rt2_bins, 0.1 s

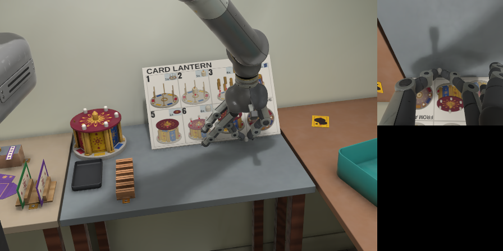R 659 -428 49, 21 2 -98, -13 99 -1, 5, tips 0 -16 176, 30 116 164, 0 12 178, -30 113 166. Camera -506 -407 688, 88 11 -46, 9 -99 -6

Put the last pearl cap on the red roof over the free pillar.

0 127 145 135 129 129 131 255 128 128 128 128 126 129 128 128 128 128 127 129
